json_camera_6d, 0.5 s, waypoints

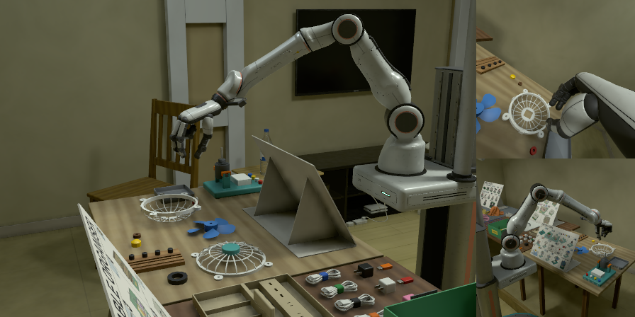R -165 -21 1721, -19 97 17, -91 -11 -39, 32, tips 21 40 177, 34 93 178, 9 93 178, -14 57 94, -30 56 85. Base. Camera 631, -1 -97 -26
{"arm": {"position": [-0.165, -0.021, 1.721], "rotation": [0.364, 0.227, -0.904, -0.913, -0.107, -0.394], "gripper": 0.032, "thumb": [0.021, 0.040, 0.177], "index": [0.034, 0.093, 0.178], "middle": [0.009, 0.093, 0.178], "ring": [-0.014, 0.057, 0.094], "little": [-0.030, 0.056, 0.085]}, "base": [0.000, 0.000, 0.000]}

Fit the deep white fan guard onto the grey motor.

{"arm": {"position": [-0.163, -0.023, 1.717], "rotation": [-0.176, 0.258, -0.950, -0.980, -0.142, 0.143], "gripper": 0.031, "thumb": [0.021, 0.040, 0.177], "index": [0.034, 0.092, 0.178], "middle": [0.009, 0.093, 0.178], "ring": [-0.014, 0.058, 0.093], "little": [-0.030, 0.056, 0.085]}, "base": [0.000, 0.000, 0.000]}
